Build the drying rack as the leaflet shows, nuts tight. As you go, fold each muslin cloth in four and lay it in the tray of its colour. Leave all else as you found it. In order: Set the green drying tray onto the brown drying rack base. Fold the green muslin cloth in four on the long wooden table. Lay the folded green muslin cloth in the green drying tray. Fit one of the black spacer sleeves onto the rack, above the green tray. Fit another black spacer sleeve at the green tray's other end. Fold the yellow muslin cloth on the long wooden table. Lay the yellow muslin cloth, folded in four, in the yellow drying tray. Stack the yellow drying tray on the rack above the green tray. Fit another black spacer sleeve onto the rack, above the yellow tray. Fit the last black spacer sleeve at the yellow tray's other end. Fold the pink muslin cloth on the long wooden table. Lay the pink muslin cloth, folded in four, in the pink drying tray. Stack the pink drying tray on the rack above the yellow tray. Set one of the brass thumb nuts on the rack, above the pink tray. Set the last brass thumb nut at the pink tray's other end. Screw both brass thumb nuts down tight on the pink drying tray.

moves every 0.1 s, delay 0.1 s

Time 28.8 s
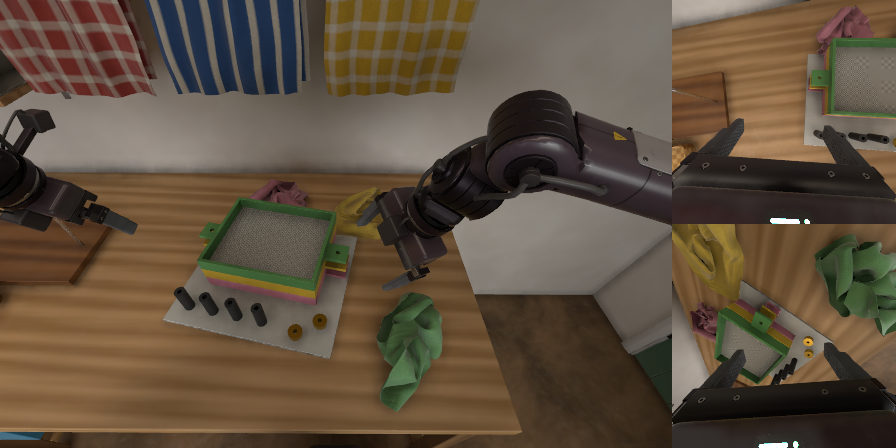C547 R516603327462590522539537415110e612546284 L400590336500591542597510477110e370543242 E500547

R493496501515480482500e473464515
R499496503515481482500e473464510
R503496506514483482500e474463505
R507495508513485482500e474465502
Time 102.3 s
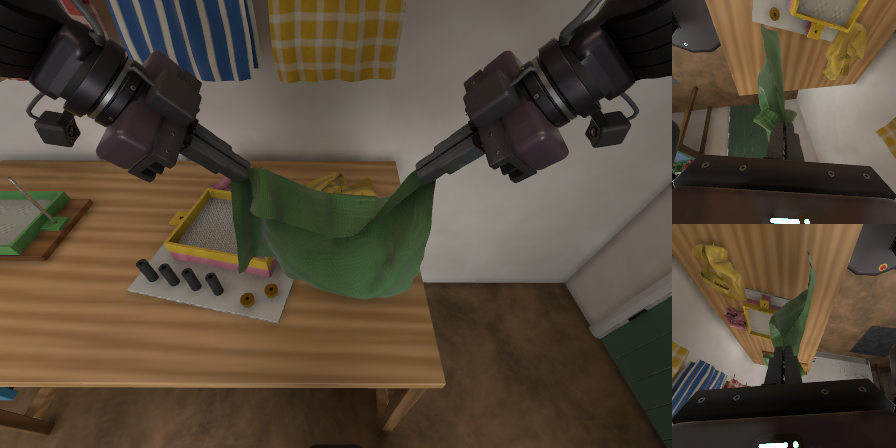C547 R526555321443579521501526403002e621530265 L472555322557579521500474597002e379528261 E500547

hold
hold
B500502500
B499507500
B499513500
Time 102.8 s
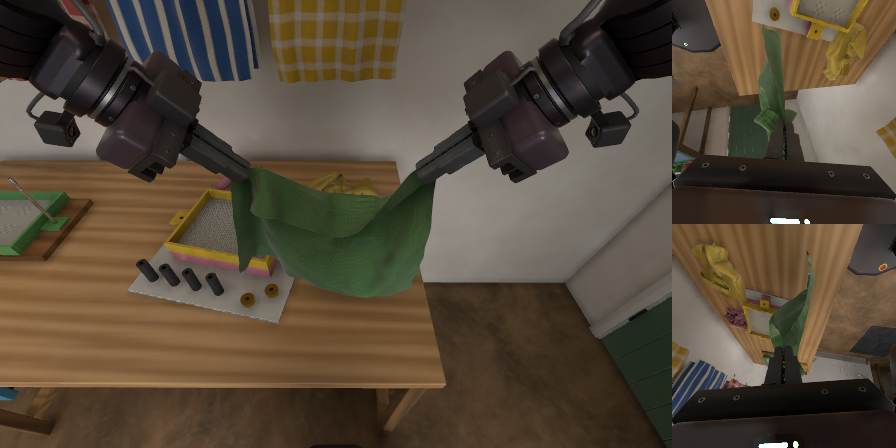C547 R526555321442579521501526403002e621530265 L472555322557579521500474597002e379528261 E500547

B498520500
B497526500
B497532500
B497537500
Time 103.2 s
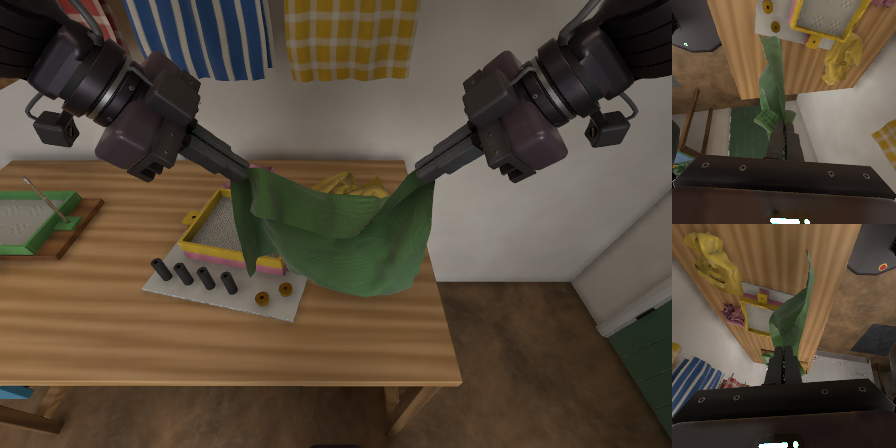C547 R526555321442579521501526403002e622530265 L472555321557579521500474597002e380528261 E500547

R499499499 B496542500
B495546500
B495550500
B495554500
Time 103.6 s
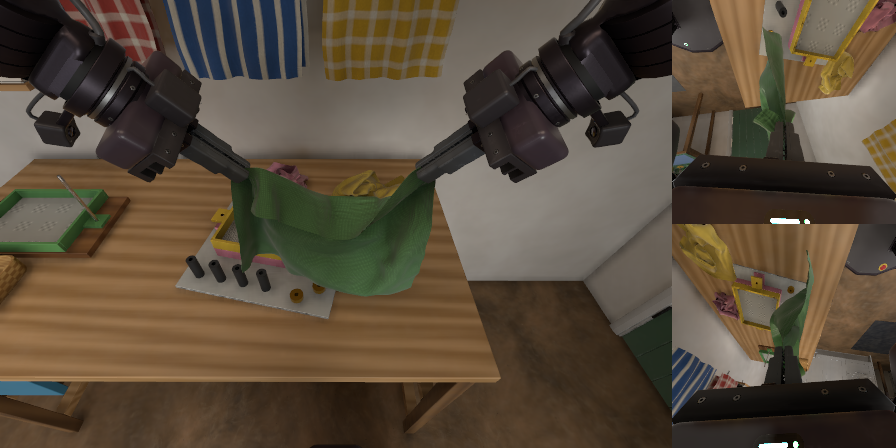C547 R526555321442579521501526403002e623530265 L472555322557579521500474597002e381528261 E500547

B495558500
B495561500
B494563500
B494565500
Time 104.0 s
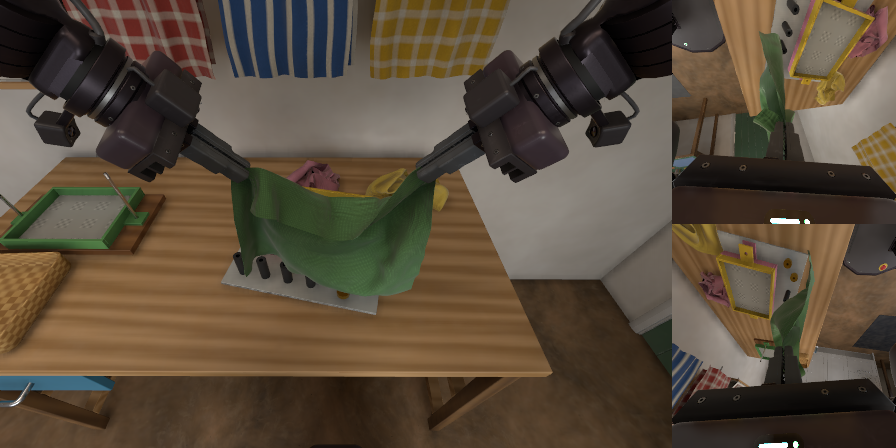C547 R526555321442579521501526403002e624530265 L472555322557579521500474597002e382528262 E500547

B494566500
B493567500
B493568500
B494567500
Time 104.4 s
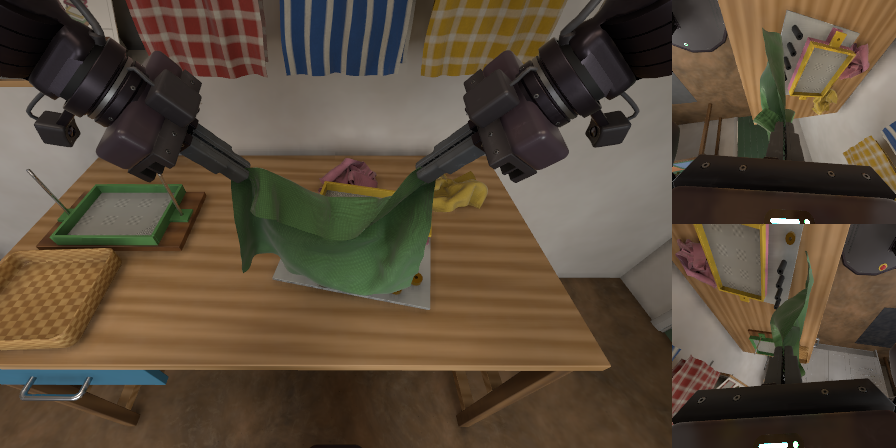C547 R526555321443579521501526403002e621530265 L472555322557579521500474597002e379528261 E500547

B494566500
B493565500
B494563500
B494560500
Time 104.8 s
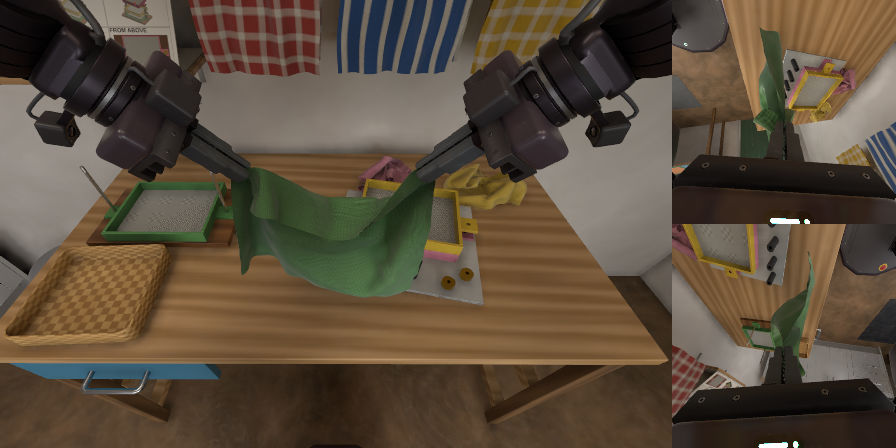C547 R526555321443579521501526403002e625530265 L472555322557579521500474597002e382528262 E500547

B495557500
B495554500
B495550500
B495545500
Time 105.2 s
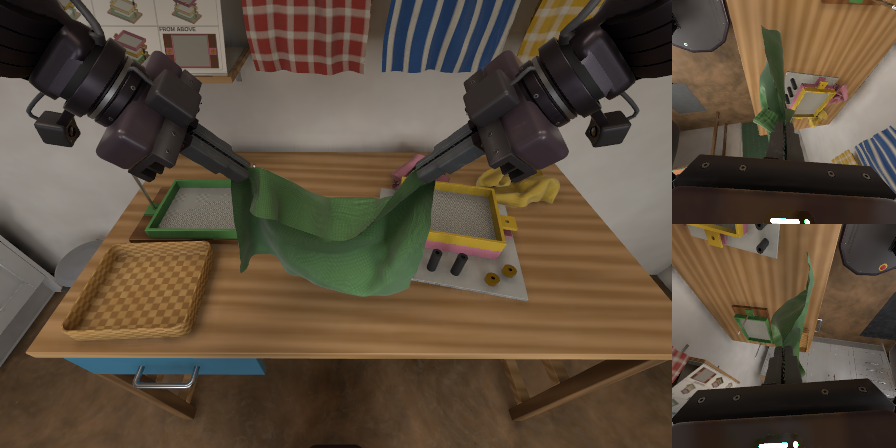C547 R526555321443579521501526403002e621530265 L472555322557579521500474597002e379528261 E500547

B496541500
B497536500
B498530500
B498524500
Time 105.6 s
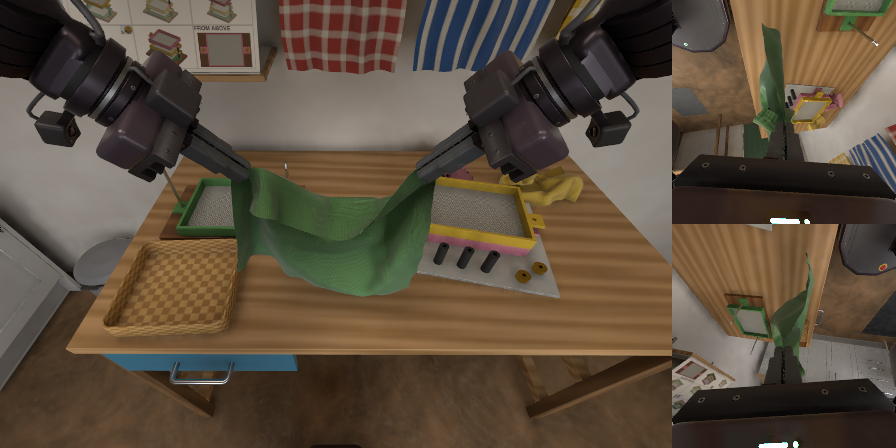C547 R526555321443579521501526403002e622530265 L472555322557579521500474597002e379528262 E500547

B498519500
B499513500
B499506500
hold
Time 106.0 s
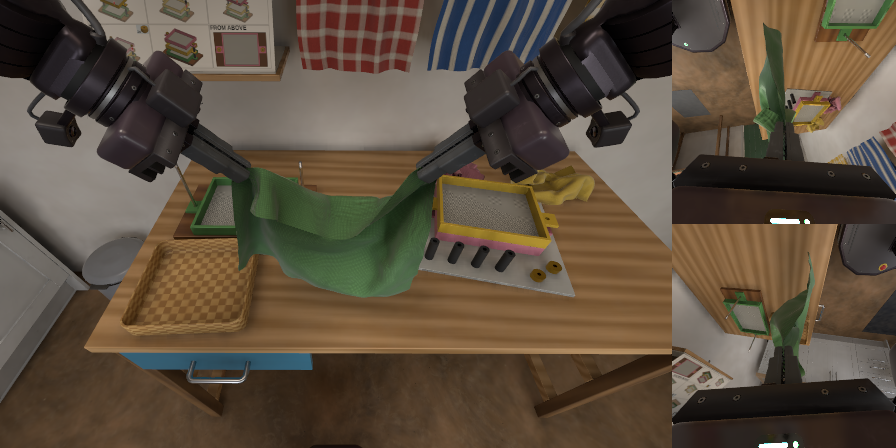C547 R526555321443579521501526403002e622530265 L473555322557579521500474597002e380528262 E500547

hold
hold
hold
hold
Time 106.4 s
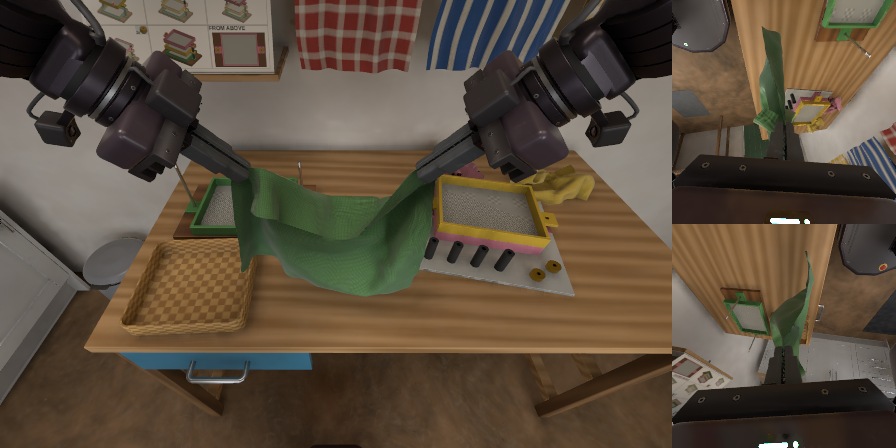C547 R526555321442579521501526403002e621530265 L472555322557579521500474597002e378528261 E500547

hold
hold
hold
hold
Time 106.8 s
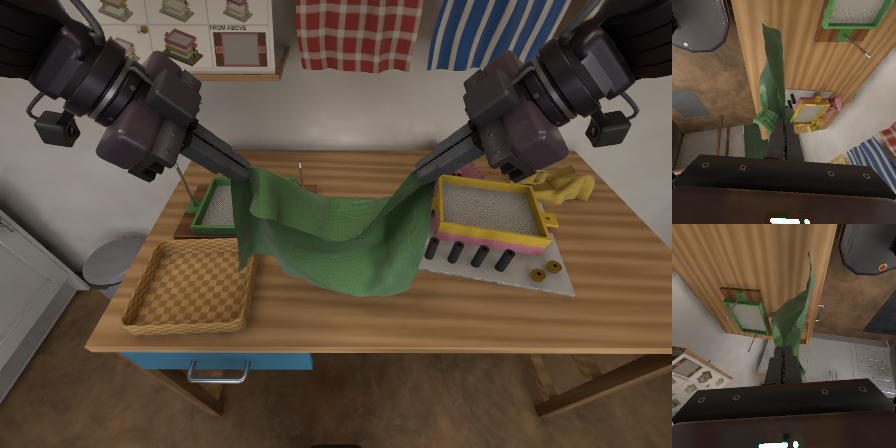C547 R526555321443579521501526403002e621530265 L472555322557579521500474597002e379528261 E500547

hold
hold
hold
hold
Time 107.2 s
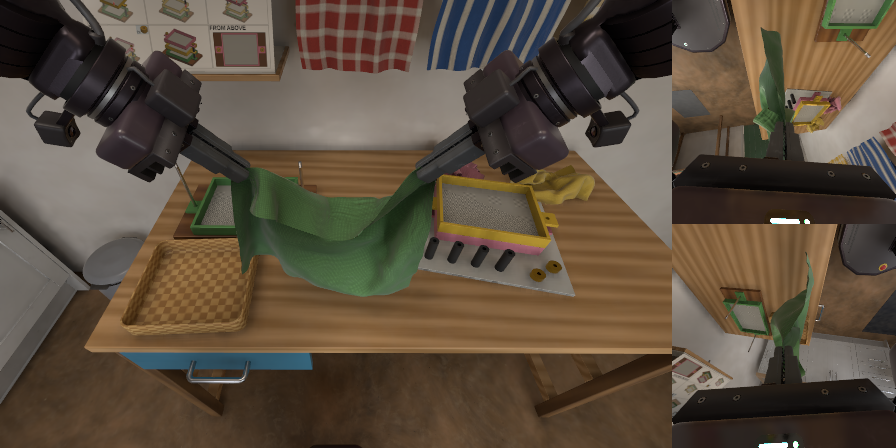C547 R526555321443579521501526403002e621530265 L472555322557579521500474597002e379528261 E500547

hold
hold
hold
hold
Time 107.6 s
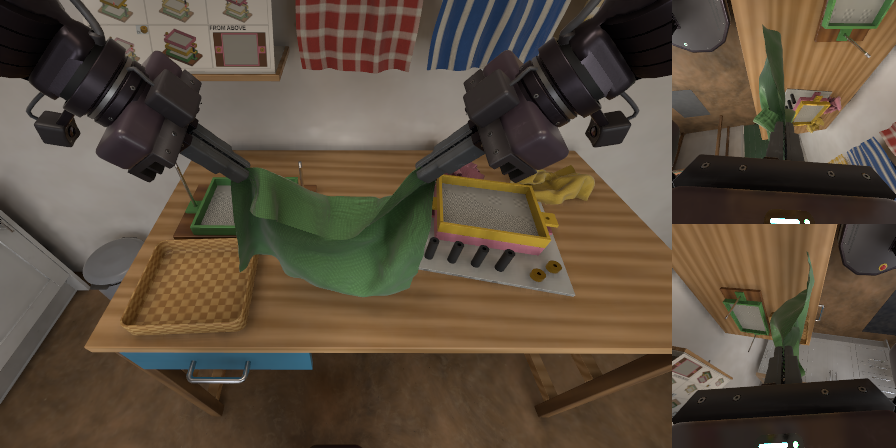C547 R526555321443579521501526403002e621530265 L472555322557579521500474597002e379528261 E500547

hold
hold
R499499501 L501505500
R499499503 L503511502500500499500
R498500505 L504518505499501497500
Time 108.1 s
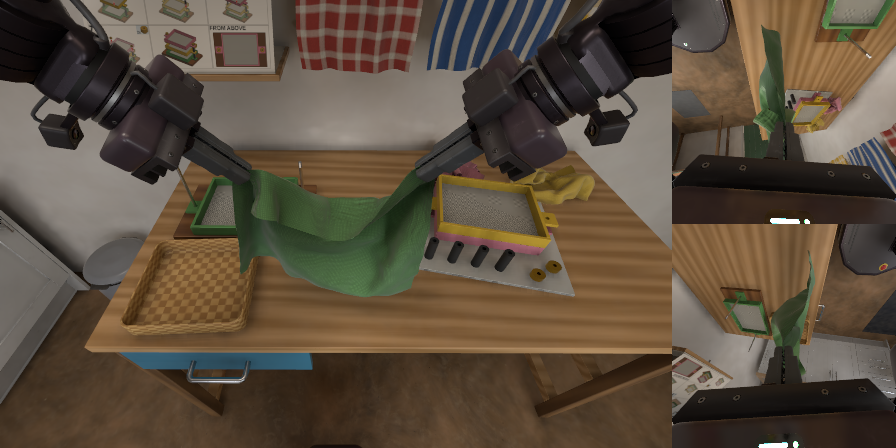C547 R526554322443579521501526403002e621530266 L473557322557579521500474597002e379528262 E500547

R497500506 L505522506499501497500
R496500507 L506526507499501497500
R496499508 L507528507499501497500
R497499509 L507529507499501496500
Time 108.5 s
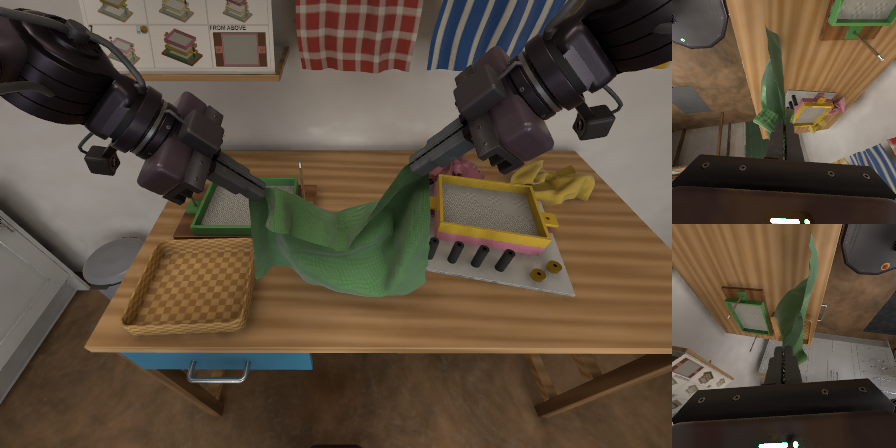C547 R525555325443579521501526403002e619529268 L475565325561577519500476597002e378532263 E500547

R497499508 L507528508499501496500
R496499508 L507529508499500496500
R496500508 L507529507499500497500e502507507
R495500507 L507529506498501497500e503505508
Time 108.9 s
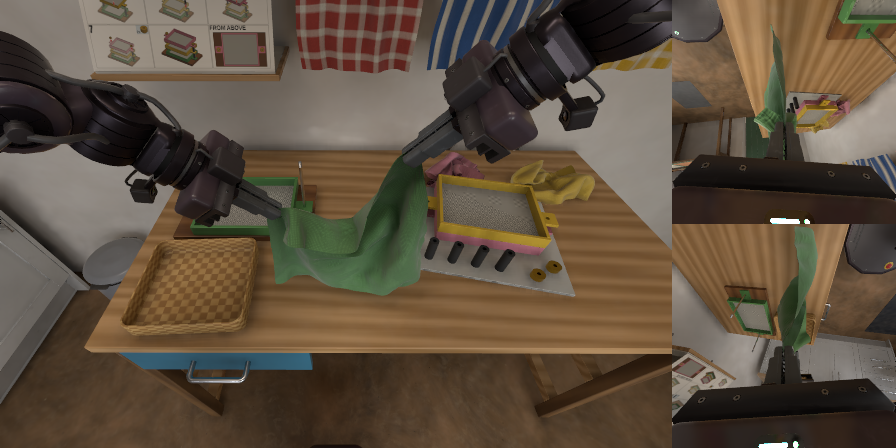C547 R523555329443579521501526403002e617528271 L478579329565574516500478598002e378538265 E500547

R494499505 L508528505498501496500
R494499505 L509529505499500496500
R494499505 L509529504499500496500
R493499504 L510529504498501497500
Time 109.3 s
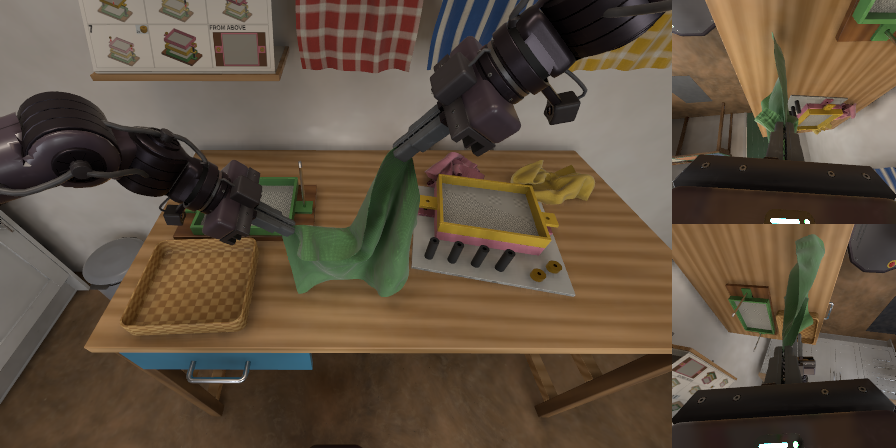C547 R520555332443579521501526403002e615527273 L482593332570570513500481598002e379541268 E500547

R493499504 L510529504498501497500
R494499504 L510529504499500496500
R494499504 L509529503499500496500
R493499504 L509526503499501497500e506508512
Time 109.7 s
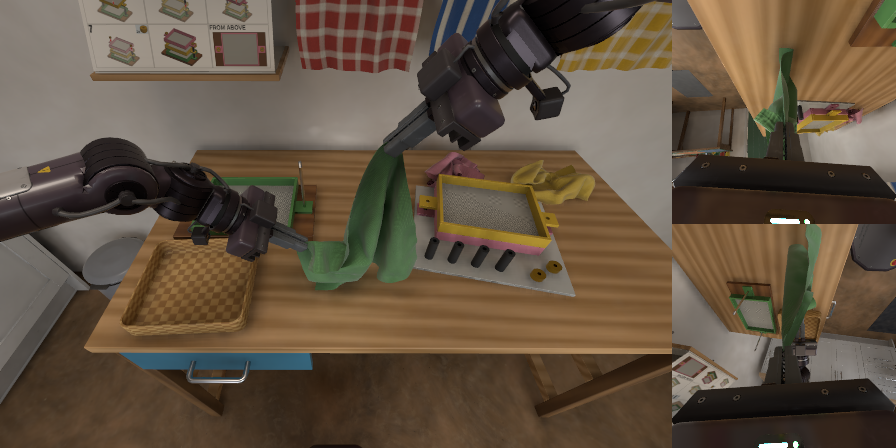C547 R517555335443579521501526403002e613526276 L486607334574567511500484599002e381546273 E500547

R494500503 L508523503499500497500
R496500502e496496503 L506518502499500498500
R497499501 L504513501499500498500
L503507500
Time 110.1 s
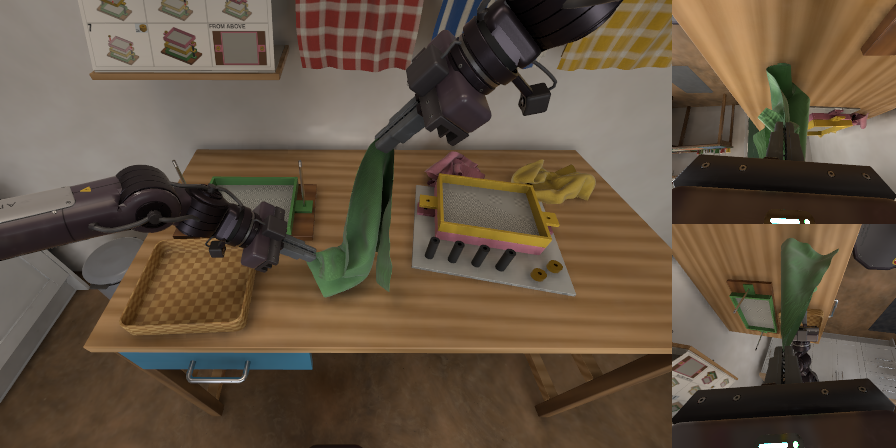C547 R515554336443579521501526403002e611524277 L489615335576564509500486599002e383549277 E500547

R500499499
L500499499
hold
hold
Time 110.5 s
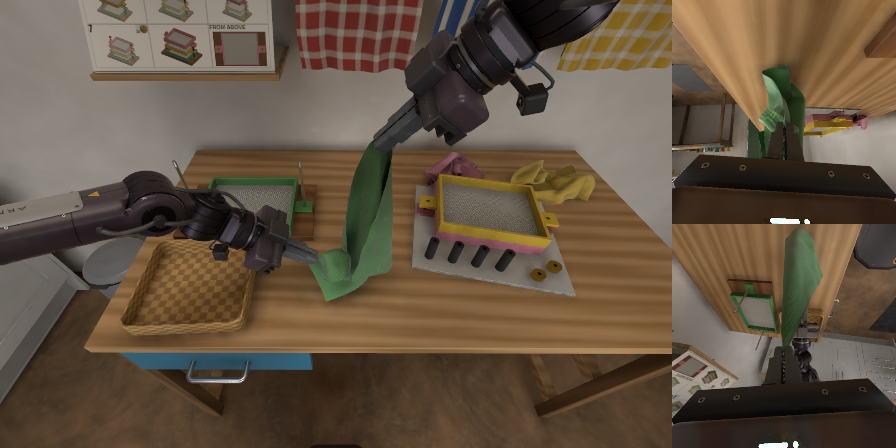C547 R515554337443579521501526403002e610524278 L490617336577564509500486599002e384551278 E500547

hold
L500499499500500500538
hold
hold
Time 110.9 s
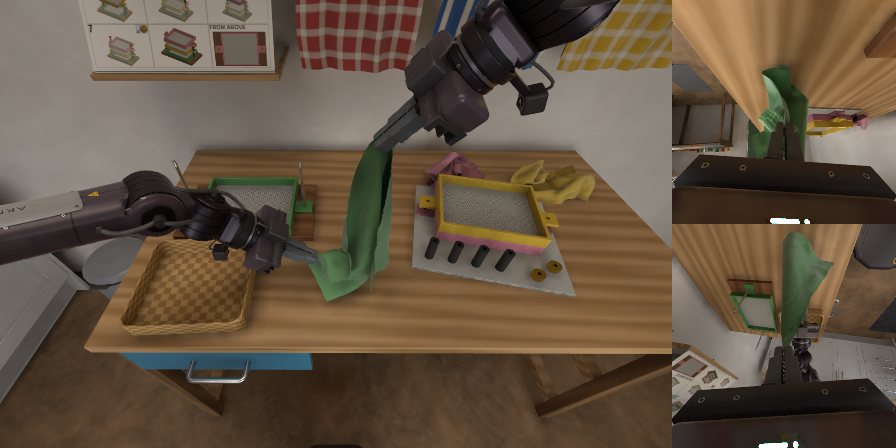C547 R515554337443579521501526403002e610524278 L490617336577564509500486599002e384551278 E500547

hold
hold
hold
hold
